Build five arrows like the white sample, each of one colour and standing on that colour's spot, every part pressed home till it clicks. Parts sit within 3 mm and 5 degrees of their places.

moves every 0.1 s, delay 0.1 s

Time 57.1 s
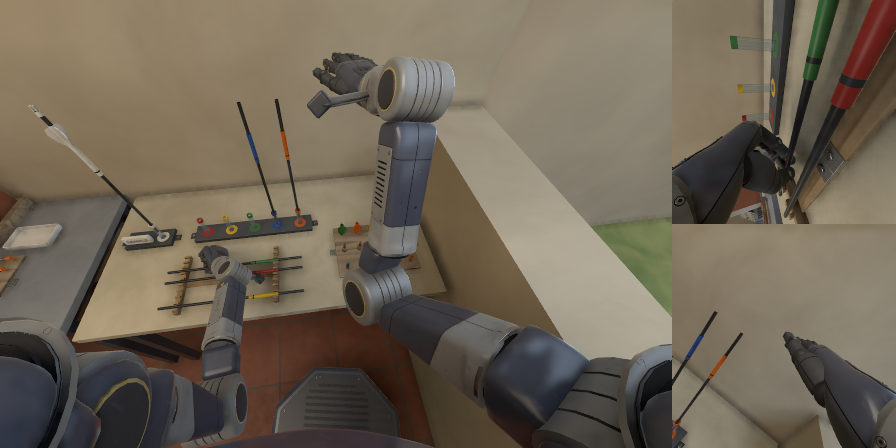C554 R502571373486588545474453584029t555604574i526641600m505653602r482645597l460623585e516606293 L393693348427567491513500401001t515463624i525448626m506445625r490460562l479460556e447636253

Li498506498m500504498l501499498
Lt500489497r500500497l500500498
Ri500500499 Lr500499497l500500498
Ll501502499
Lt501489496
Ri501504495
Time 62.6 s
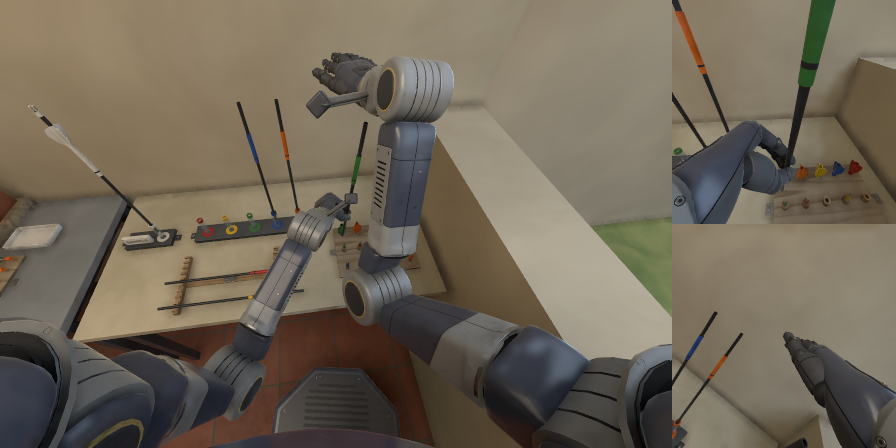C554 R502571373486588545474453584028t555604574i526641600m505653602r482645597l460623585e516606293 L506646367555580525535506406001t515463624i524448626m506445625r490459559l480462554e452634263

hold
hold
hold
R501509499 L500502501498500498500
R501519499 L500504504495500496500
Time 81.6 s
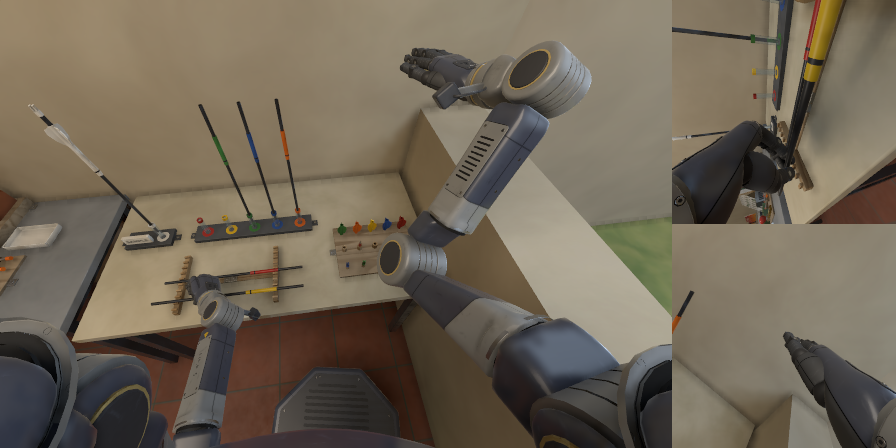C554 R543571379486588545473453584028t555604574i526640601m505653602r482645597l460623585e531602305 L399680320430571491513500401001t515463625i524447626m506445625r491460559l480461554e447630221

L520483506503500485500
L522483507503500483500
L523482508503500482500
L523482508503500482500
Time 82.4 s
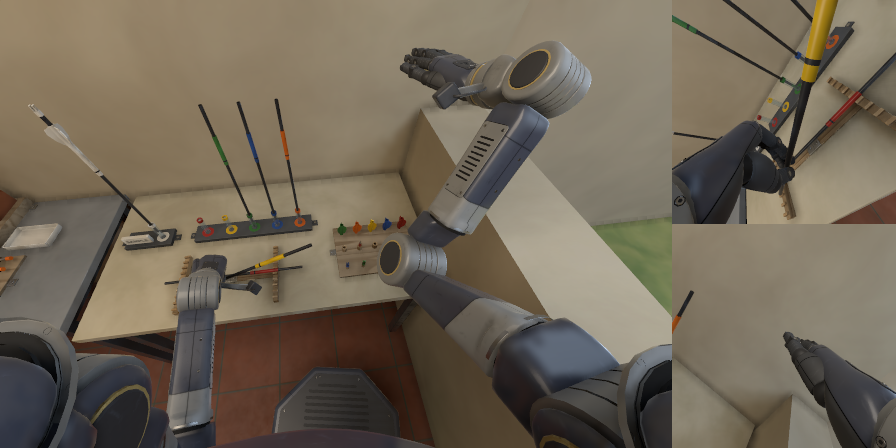C554 R543571379486588545473453584028t555604574i526641601m505653602r482645597l460623585e531602305 L417667326469595499513503401001t515463625i524447626m506445625r491460559l480462554e447632225

L522484508503500482500
L522484508504501482500
L522484507504501482500
L522484508503500482500
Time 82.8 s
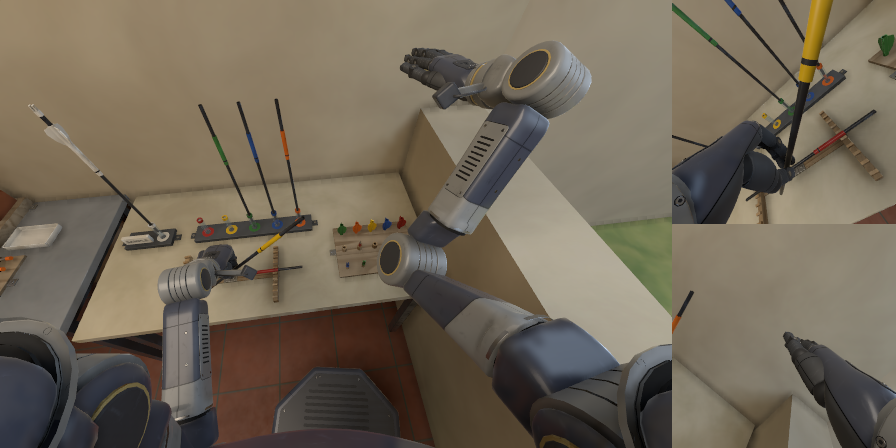C554 R543571379486588545473453584028t555604574i526641601m505653602r482645597l460623585e531602305 L428660330496600504513504401001t515463625i524447626m506445625r491460559l480462554e448633230

L522484508503500482500
L522485508503500482500
L524485508503500482500
L528485509503500482500
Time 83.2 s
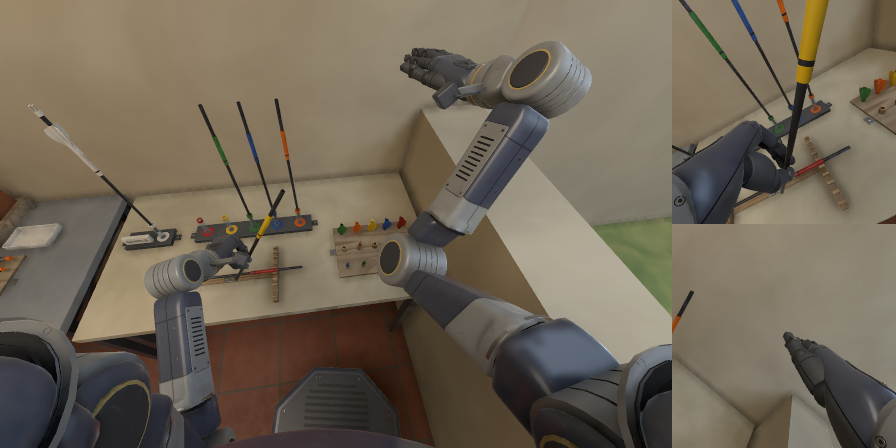C554 R543571379486588545473453584028t555604574i526641601m505653602r482645597l460623585e531602305 L441653335526596509515505401001t515463625i523448626m506444625r491460559l480462554e449634235

L535486512503501482500
L542487514503501483500
L546489516503500487500
L548492516503500490500
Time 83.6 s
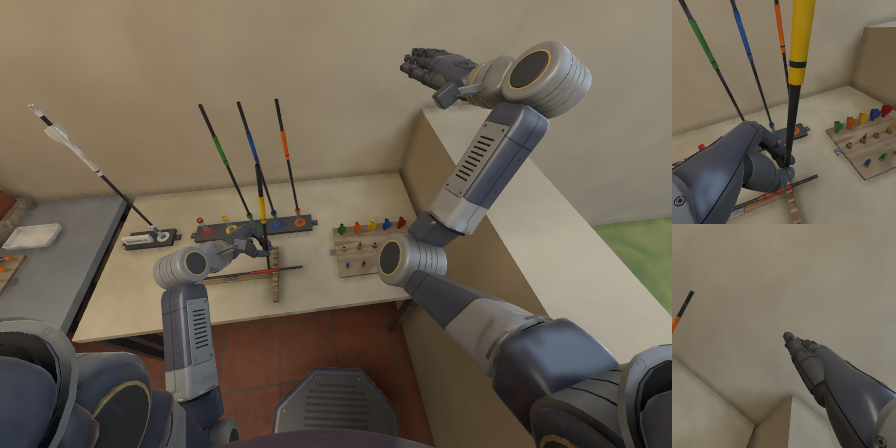C554 R543571379486588545473453584028t555604574i526641601m505653602r482645597l460623585e531602305 L458646341550586512515506401001t515463625i523448626m506444625r491460559l480462554e448635238

L549495516502500492500
L549496517501500495500
L549498517501500497500
L550499517
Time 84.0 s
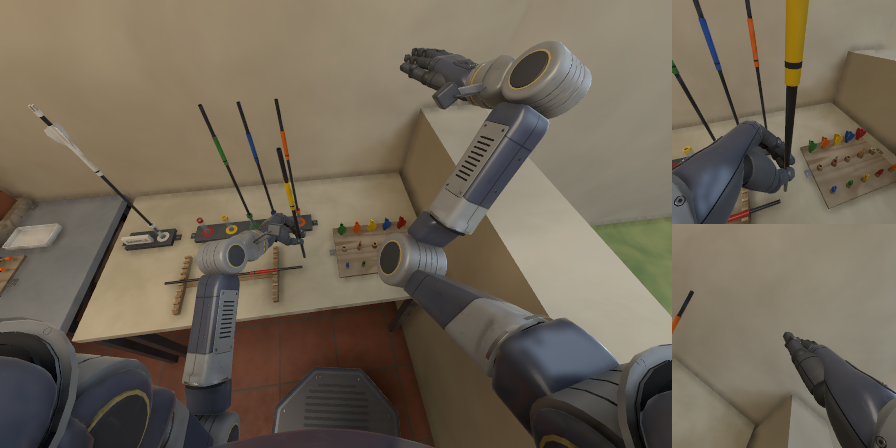C554 R543571379486588545473453584028t555604574i526641600m505653602r482645597l460623585e531602305 L477644347558580514515506401001t515463625i523448626m506444625r491460559l480462554e446635242

L550500517
L549500517
L549500517
L550499517
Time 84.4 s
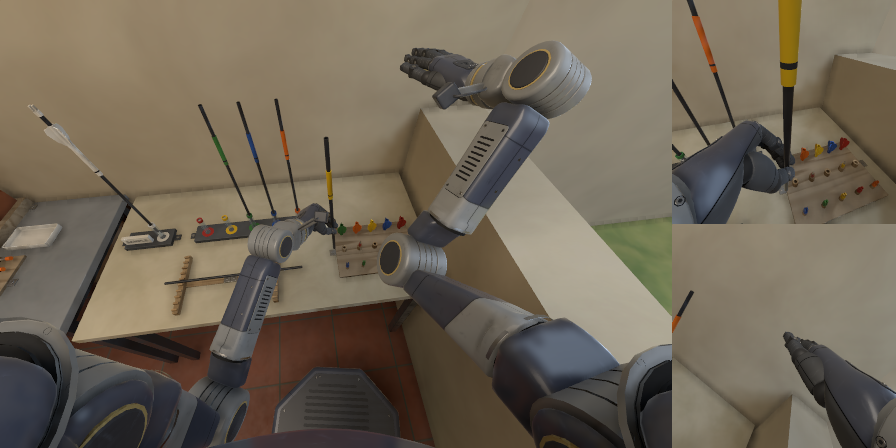C554 R543571379486588545473453584028t555604574i526641600m505653602r482645597l460623585e531602305 L499645355559580514515506401001t515462625i523448626m506444626r491460559l480462554e447636253

L550499516
L549500516
L549500517
L549500517
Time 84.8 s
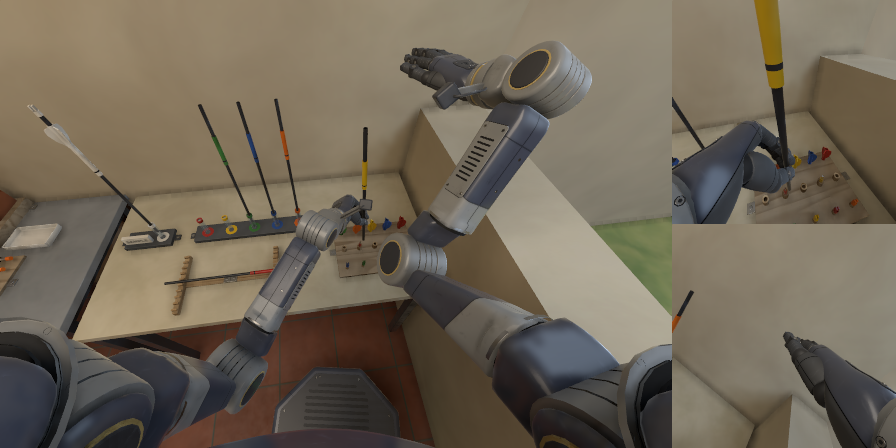C554 R543571379486588545473453584028t555604574i526641600m505653602r482645597l460623585e531602304 L521645363559580514515506401001t515462625i523448625m506444626r491460559l480462554e454633267

L545499515
L540500513
L530500510
L519499507
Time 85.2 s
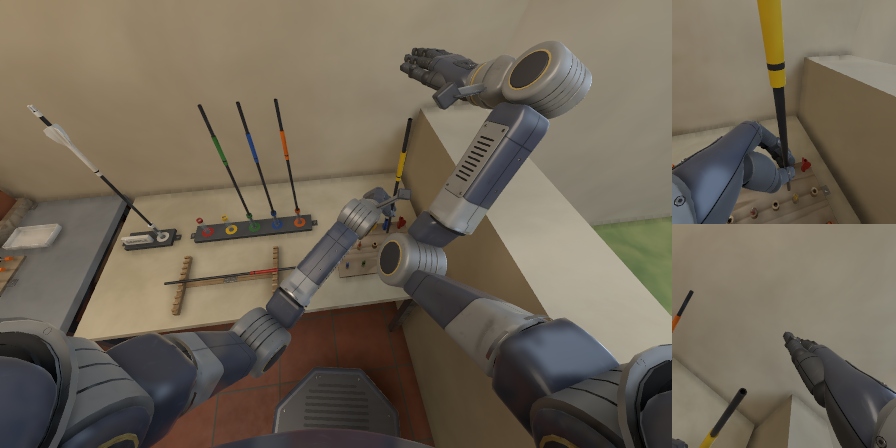C554 R543571379486588545473453584028t555604574i526641600m505653602r482645597l460623585e531602304 L541645370559580514515506401001t515462625i523448625m506444626r491460559l480462554e464627279

L509499503
hold
hold
hold
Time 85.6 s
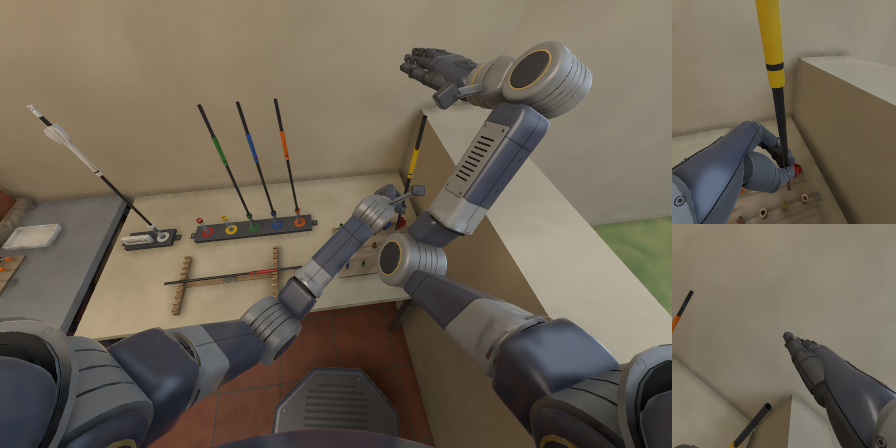C554 R543571379486588545473453584028t555604574i526641600m505653602r482645597l460623585e531602304 L547645372559580514515506401001t515462625i523448625m506444626r491460559l480462554e468624282

L499499499
hold
L499499499
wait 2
R499508499 L499502501498500502500
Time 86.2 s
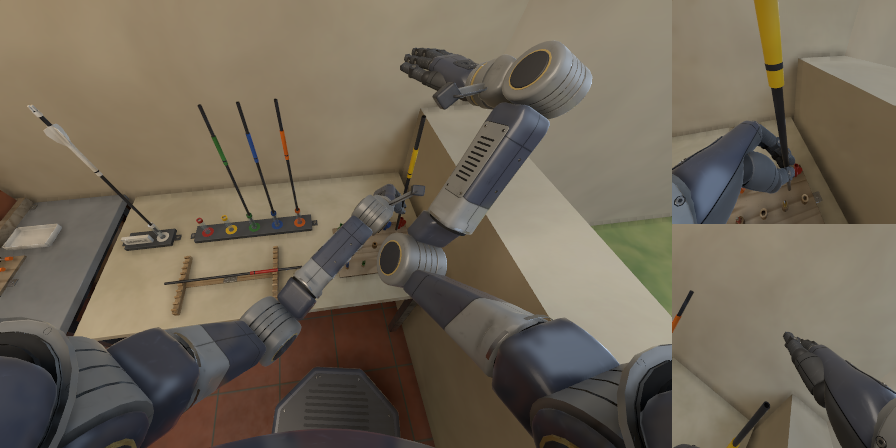C554 R543571379486588545473453584028t555604574i526641600m505653602r482645597l460623585e531602304 L547645372559580514515506401001t515462625i523448625m506444626r491460559l480462554e468625282

R499518499499500500500 L499504503495500504500
R500528499 L499505505494500505500
R500532499e497521481 L499506505494500505500
R499528498 L500508502496500504500
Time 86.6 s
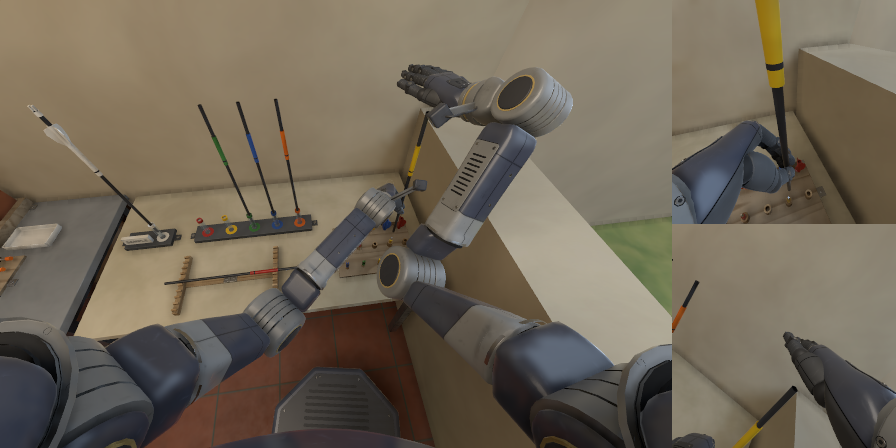C554 R543580379486588544473453584028t555604574i526641600m505653602r482645597l460623585e531607301 L546648374554584509515500401001t515462625i523448625m506444626r491460559l480462554e470622285

R498519498 L499509500498500502500
R499509499 L499506499
R499502499
hold
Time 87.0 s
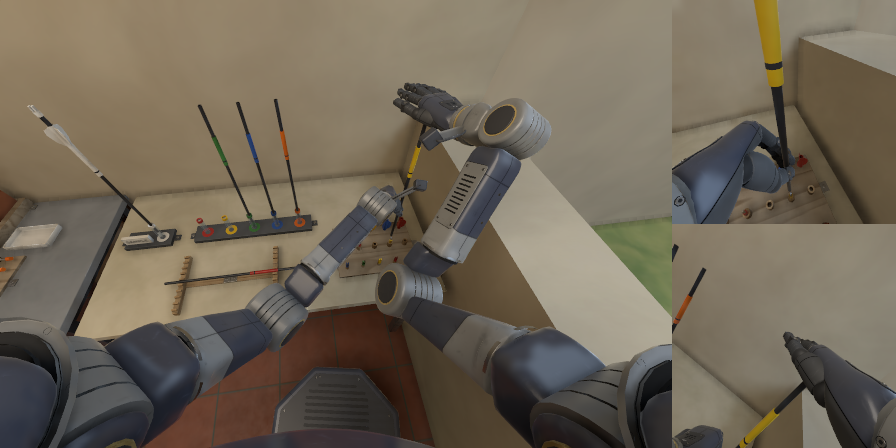C554 R543588379486588545473453584028t555604574i526641600m505653602r482645597l460623585e531613295 L546651374552585506515498401001t515462625i523448625m506444626r491460559l480462554e471621287

hold
Ri500500499
hold
R498498499
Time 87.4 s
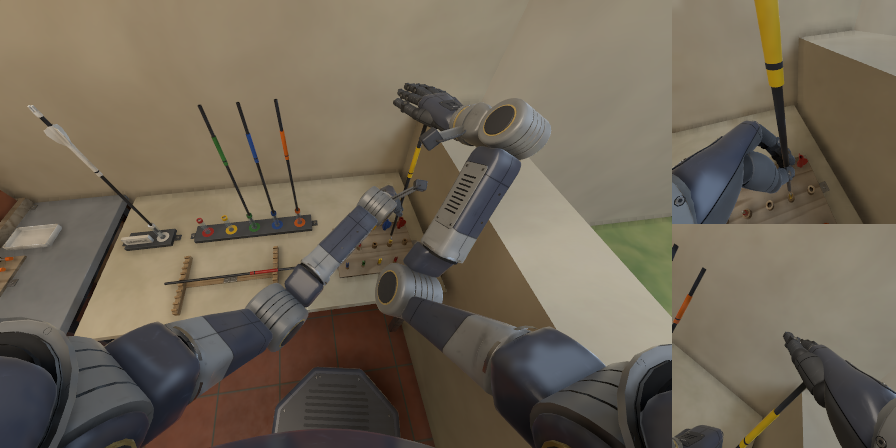C554 R543588379486588544473453584028t555604574i526640601m505653602r482645597l460623585e531613295 L546651374552585506515498401001t515462625i523448625m506444626r491460559l480462554e471621287

Ri501504495
hold
hold
R499503499 L500500497
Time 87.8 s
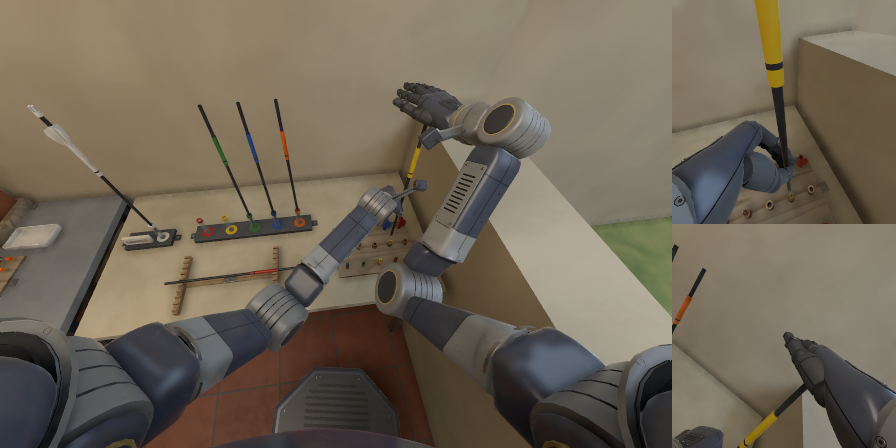C554 R543587379486588544473453584028t555604574i526640601m505653602r482645597l460623585e530612295 L546651374552585506515498401001t515462625i523448625m506444626r491460559l480462554e471621287

R499507500 L500501494
R500508501 L500501494
R500507500 L500501495
R500504500501500501500 L500501497
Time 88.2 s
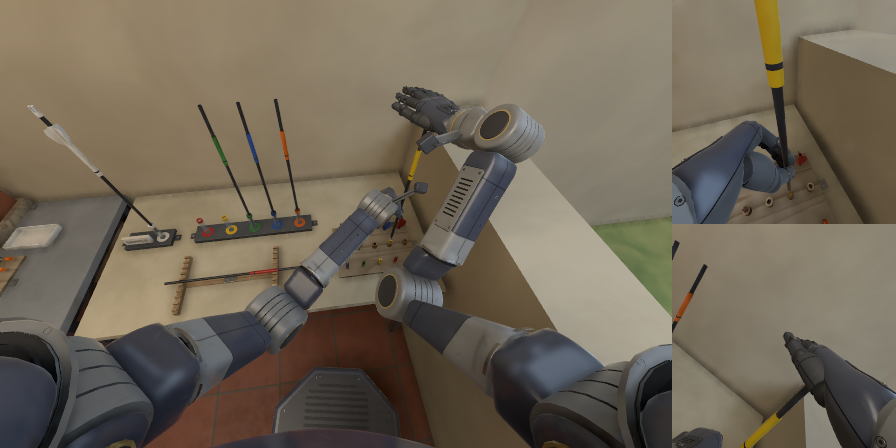C554 R543590379486588544473453584028t555604574i527640601m505653602r482645597l460623585e531614294 L546652373552585506515498401001t515462625i523448625m506444626r491460559l480462554e471621286

L500501499
L499501499
L499502499
L499503499
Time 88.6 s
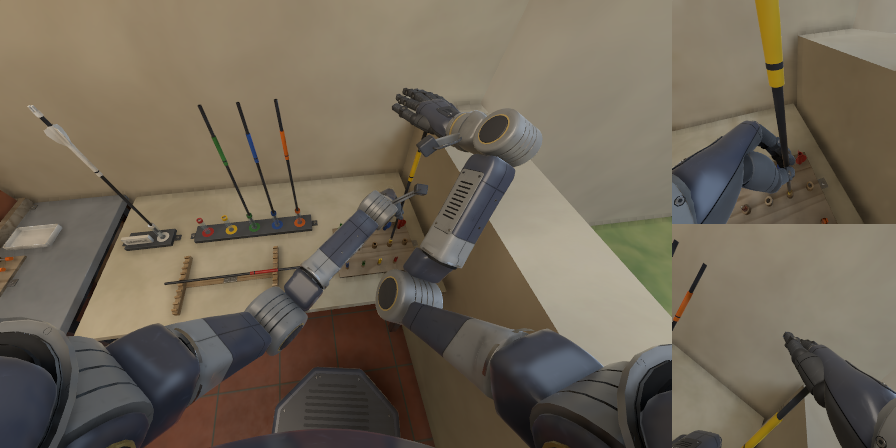C554 R543591380485588545474452584028t555604574i527640601m505653602r482645597l460623585e531615293 L547653373552585506515498401001t515462625i523448625m506444626r491460559l480462554e470622286

L499503499
hold
L500500499
hold
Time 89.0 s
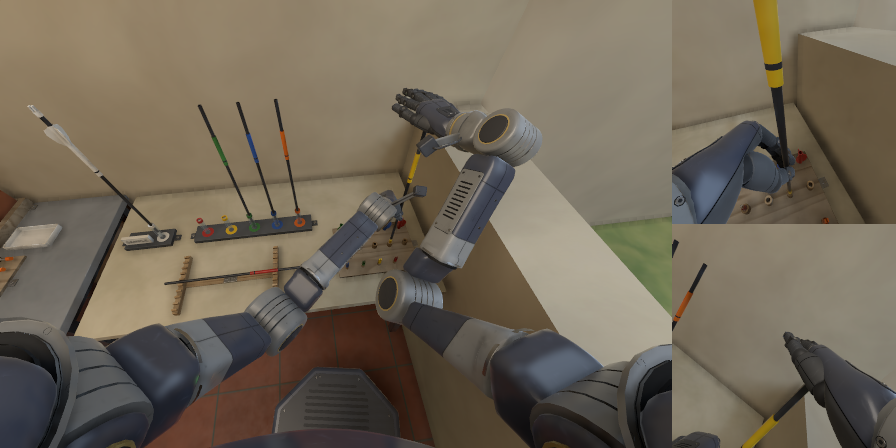C554 R543591380485588545474452584028t555604574i527641601m505653602r482645597l460623585e531615293 L547654373552585506515498401001t515462625i523448625m506444626r491460559l480462554e470622286

hold
R499508498500500499500 L499501499
R499516498 L499503499
R499518500 L499505499
R498516501 L500504499
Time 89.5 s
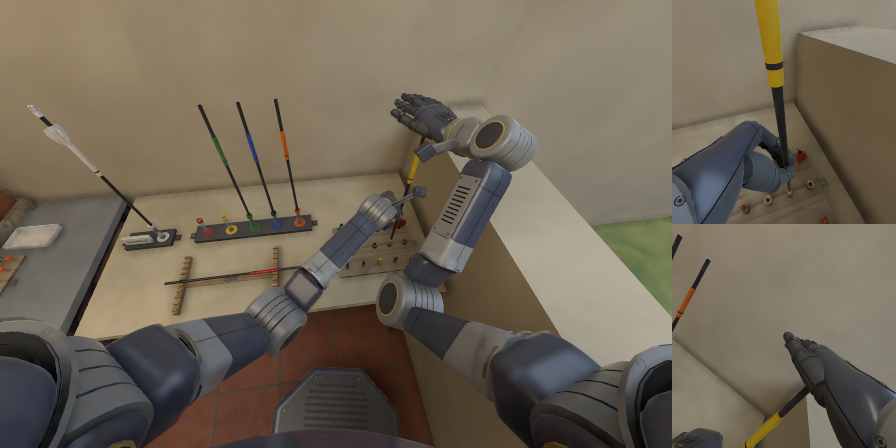C554 R543596380486588545473453584028t555604574i527641601m505653602r482645597l460623585e531618289 L546655373551586506515498401001t515462625i523448625m506444626r491460559l480462554e470622285

R498515502 L500500499
R498518503
R499523504
R499526505498500500500
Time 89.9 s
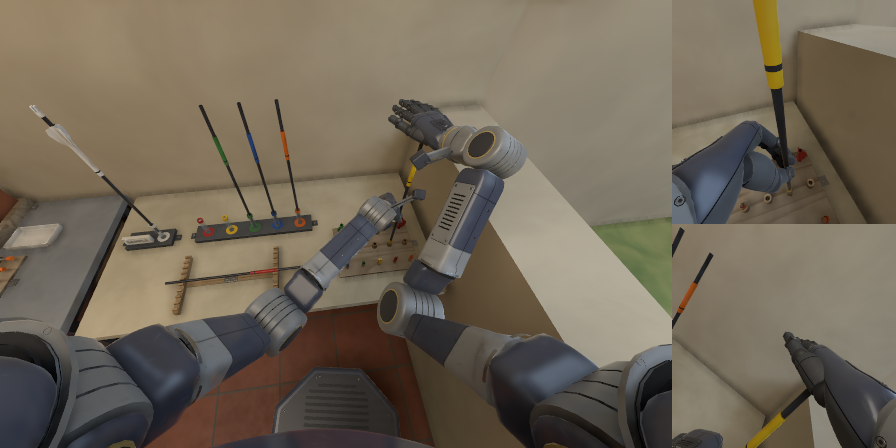C554 R542598381486588546473452583028t555604574i527641601m505653602r482645597l460623585e532619289 L547656373552585506515498401001t515462625i523448626m506444626r491460559l480462554e471622286

R500527505
R500527504
hold
hold
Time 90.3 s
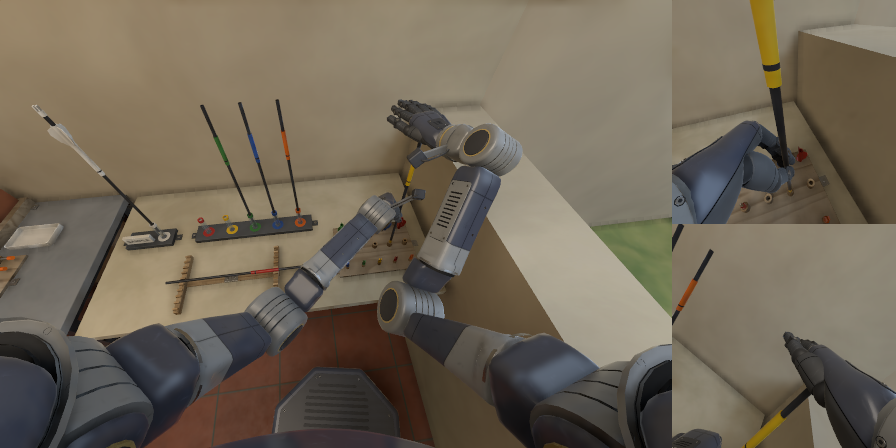C554 R542598382488588545473453584028t555604574i527641601m505653602r482645597l460623585e532618291 L547656374552585506515498401001t515461624i524448626m507443626r491460559l480462554e471622287

R501511502
R501494501e497495506
R501473501e495486515
R500454497e496477522 L500497498
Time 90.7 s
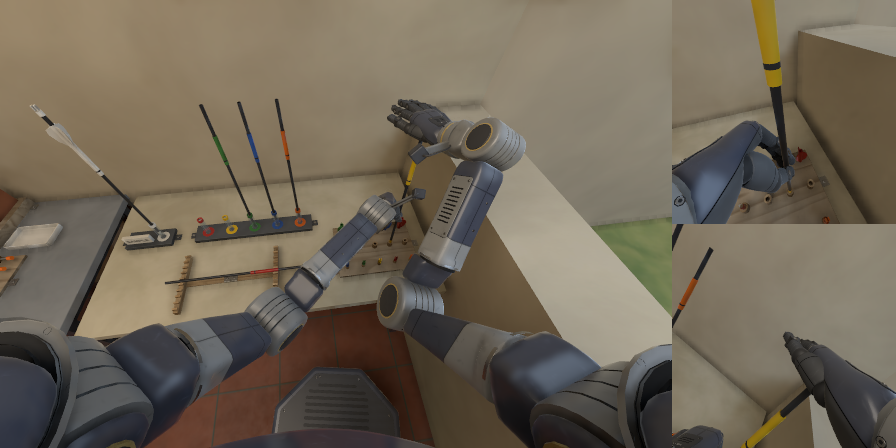C554 R542596382487590543473455585028t555604574i527641601m505653602r482645597l460623585e530614293 L547656373552585506515498401001t515462624i523448626m506444626r491460559l480462554e470622286

R500446493e498471526 L499488496
R500447493e500468527 L498477497
R500453495e501468524 L497468499500499500500
R500460498e501471520 L494465500
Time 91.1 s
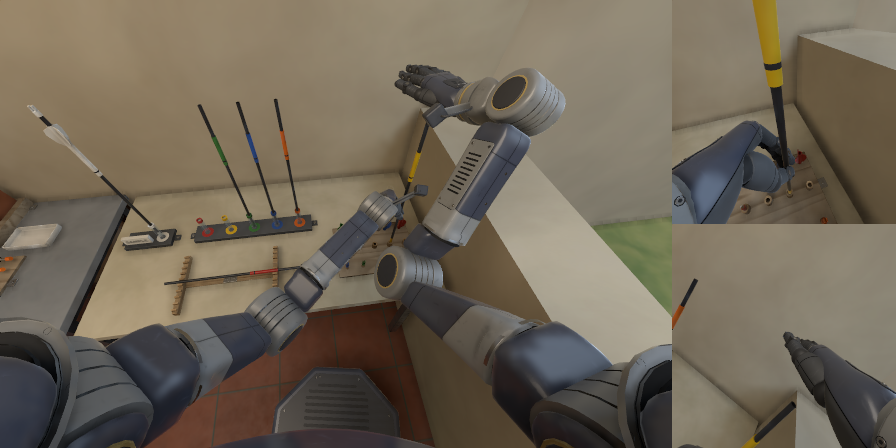C554 R543574380486588545473453584028t555604574i527641600m505653602r482645597l460623585e530601305 L546649372552585506515498401001t515462625i523448626m506444626r491460559l480462554e471621286

R500470498 L483471499500497500500
R499479498 L470480497500494500500
R499489498 L457488495500492501500
L449493495500491501500
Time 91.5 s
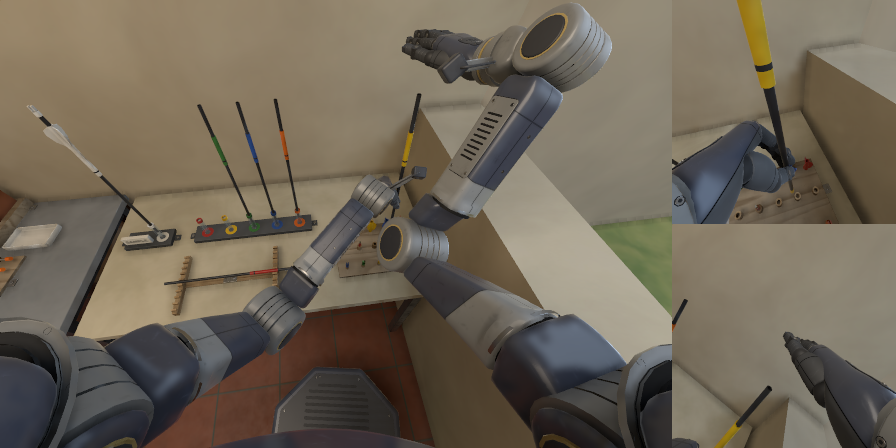C554 R543563379486588545473453584028t555604574i527641600m505653602r482645597l460623585e530594308 L539639372551585509521498402001t515462625i523448626m506444626r491460559l480462554e469622285

L445496495500490500500
L445496495500490500500
L445496495499490501500
L445496495499489501500
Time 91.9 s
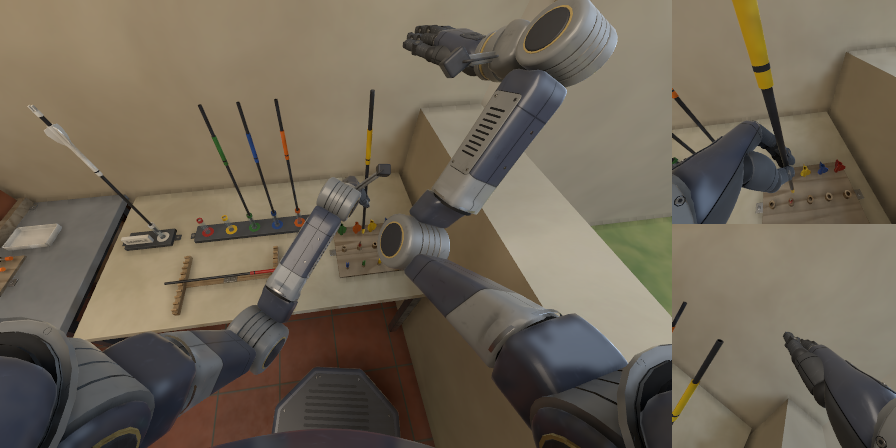C554 R543562380486588545473453584028t555604574i527641600m505653602r482645597l460623585e531594309 L516636370549586516535498406001t515462625i523448626m506444626r491460559l480462554e461628278

L445496495500489501500
L445496495500490501500
L446496495500490501500
L446496495499490501500
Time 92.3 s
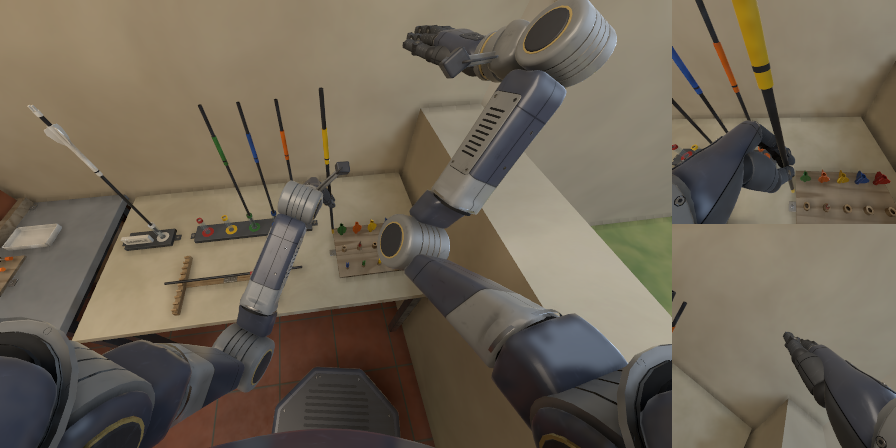C554 R543562380486588545473453584028t555604574i527641600m505653602r482645597l460623585e531594309 L492634369545586523549498413001t515462625i523448626m506444626r491460559l480462554e455632272

L446495495499489500500
L446495495500489500500
L446496495500490501500
L446496495500490501500
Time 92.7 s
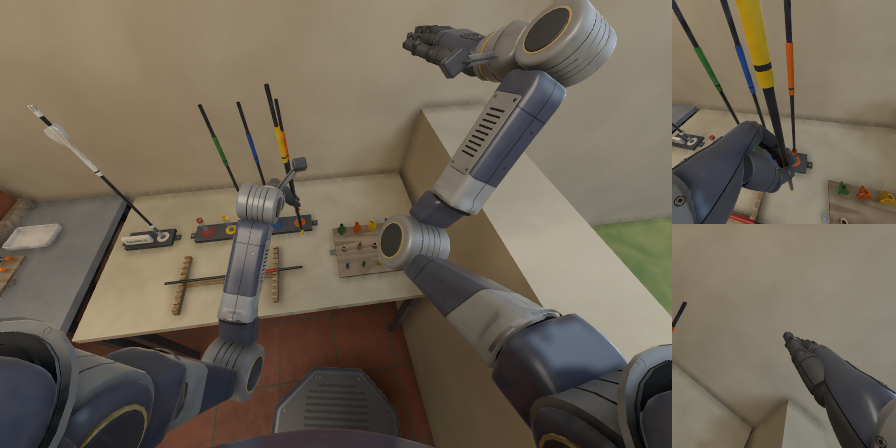C554 R543562380486588545473453584028t555604574i527641600m505653602r482645597l460623585e531594309 L468633368540587530563497422001t515462625i523448626m506444626r491460559l480462554e451633268

L446495495500489501500
L446495495500489501500
L446495495500490501500
L446495495500490501500
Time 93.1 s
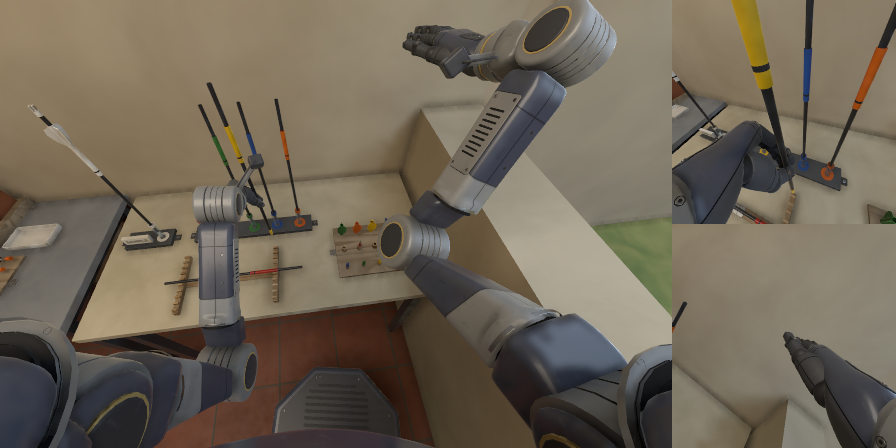C554 R543562380486588545473453584028t555604574i527641600m505653602r482645597l460623585e531594309 L443631366534587536574498433001t515462625i523448625m506444626r491460559l480462554e449634267

L446495496500489501500
L447496498500489501500
L449496505500490500500
L454496514500492500500
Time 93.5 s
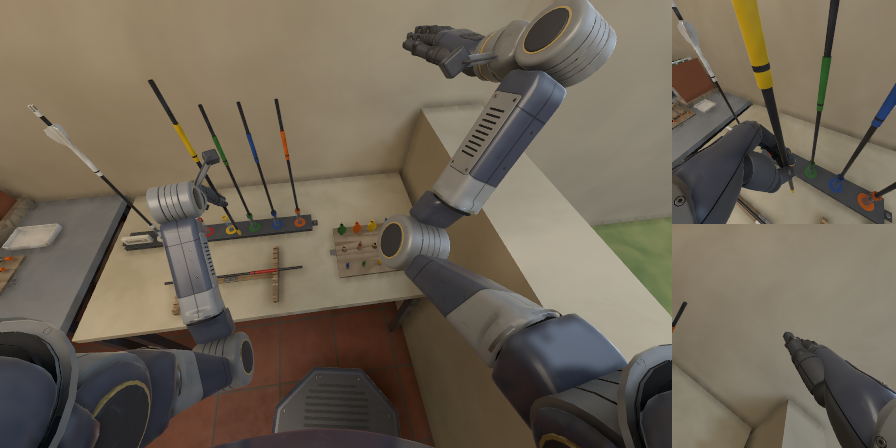C554 R543562380486588545473453584028t555604574i527641600m505653602r482645597l460623585e531594309 L416629365527587541585499447001t515462625i523448625m506444626r491460559l480462554e446632273

L465496527500494501500
L478497537500496501500
L488498539
L495500536
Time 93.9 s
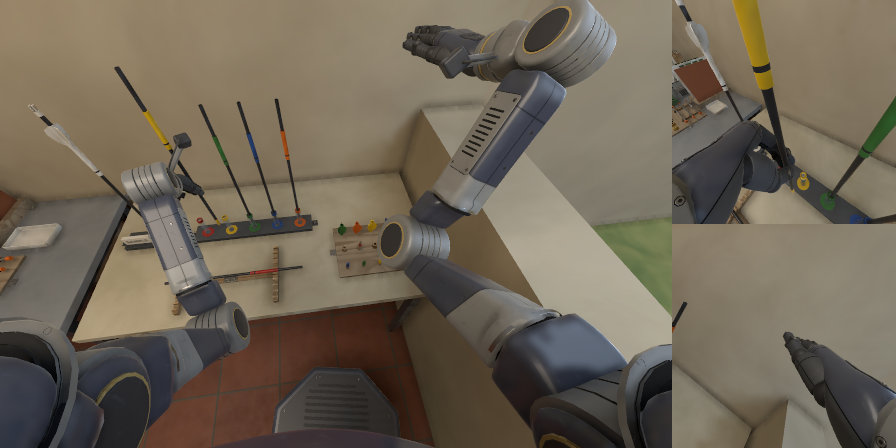C554 R543562380486588545473453584028t555604574i527641600m505653602r482645597l460623585e531594309 L402628379524588542589498454001t515462624i523448626m506444626r491460559l480462554e443625287

L498504525
L500507513
Ri500500499 L501504504
L502501500
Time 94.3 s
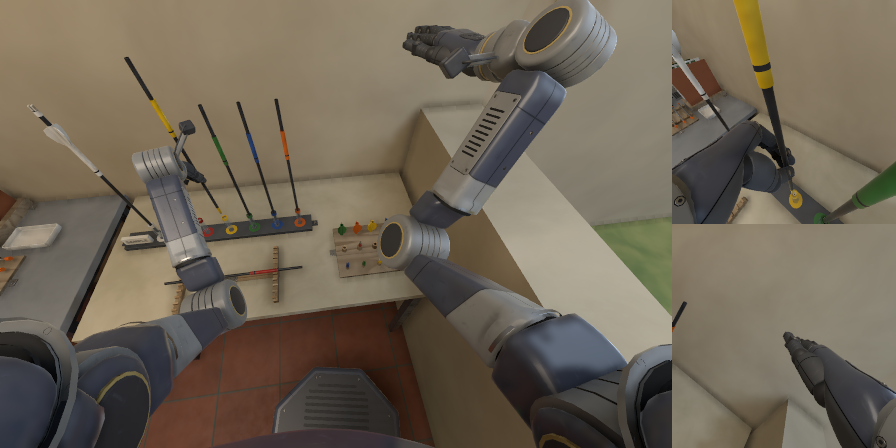C554 R543562379486588545473453584028t555604574i527641600m505653602r482645597l460623585e531594309 L401630388523588542589498454001t515462625i523448625m506444626r491460559l480462554e442623291

R501499498
Ri500504495
hold
hold
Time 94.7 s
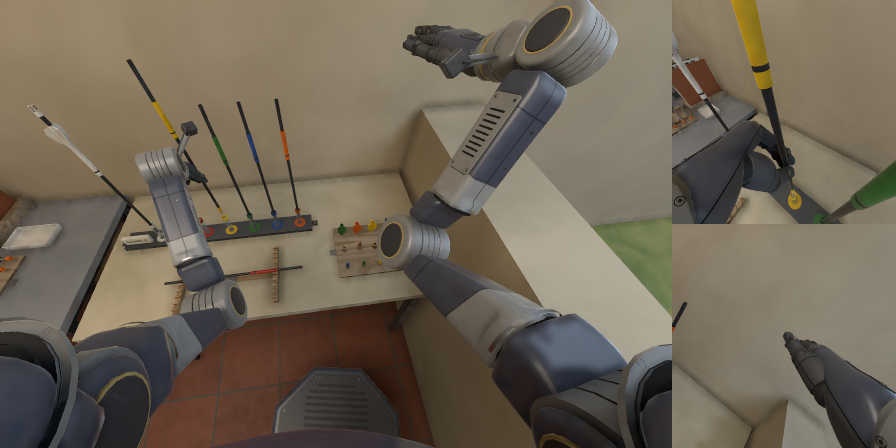C554 R543562379486588545473453584027t555604574i526639603m505653602r482645597l460623585e531594309 L401631388523588542589499454001t515462624i523448625m506444626r491460559l480462554e442623291

R501500499 L501499499
R502500499 L502498499
hold
hold
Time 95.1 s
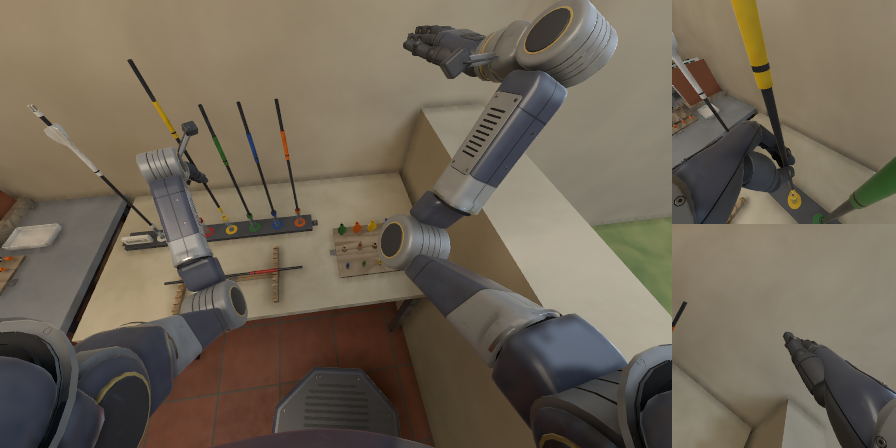C554 R543562379486588545473453584028t555604574i526640601m505653602r482645597l460623585e531594309 L402631388523588542589499454001t515462625i523448625m506444626r491460559l480462554e442623291

hold
L500507498500500501500
L501514498
L501515498
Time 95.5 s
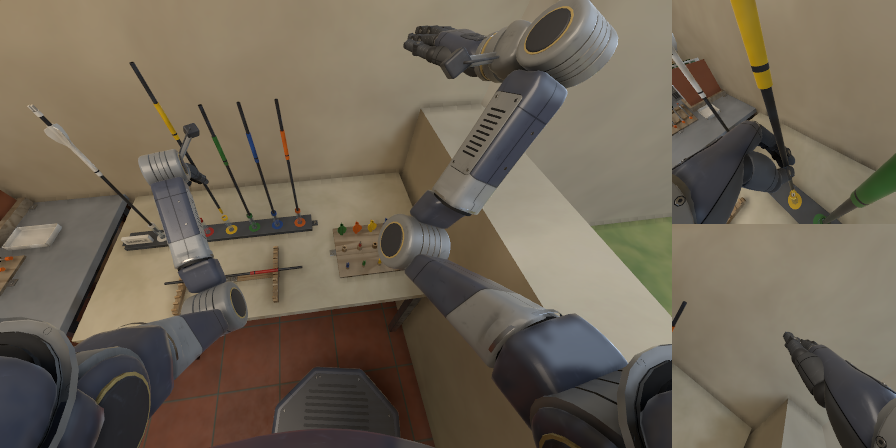C554 R543562380486588545473453584028t555604574i526640601m505653602r482645597l460623585e531594309 L401633388522588542589499454001t515462624i523448625m506444626r491460559l480462554e442623290

L501514499
L501515499
L501517499500500500500
L500522498
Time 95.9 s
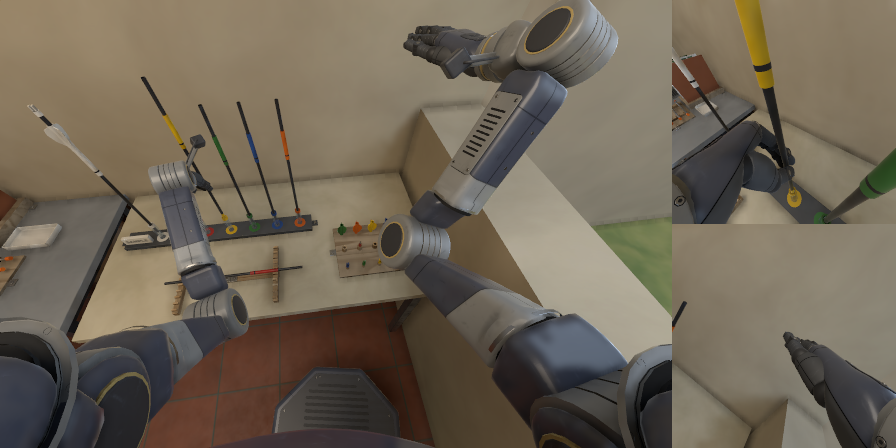C554 R543562380486588545473453584028t555604574i526640601m505653602r482645597l460623585e531594309 L402641388522588542589499454001t515462624i523448625m506444626r491460559l480462554e443626287

L500525498
L500523499
L501520499
L501515499
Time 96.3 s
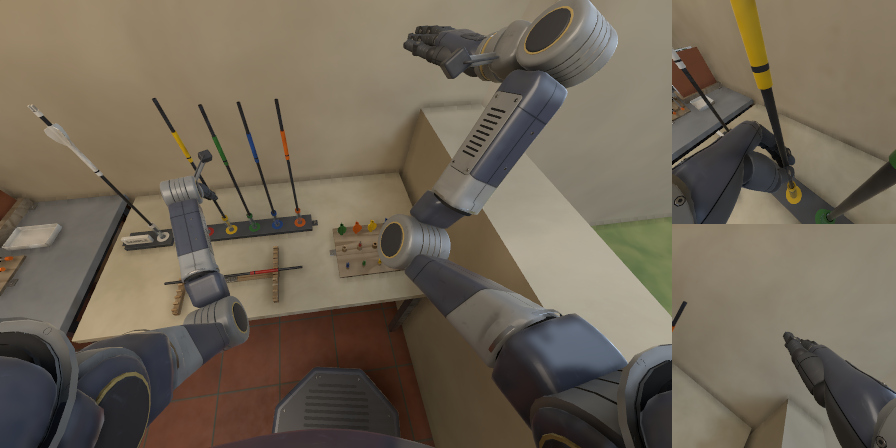C554 R543562380486588545473453584028t555604574i526640601m505653602r482645597l460623585e531594309 L402650388522588542589499454001t515462624i523448625m506444626r491460559l480462554e443627284

L501510499
L500505499
hold
hold
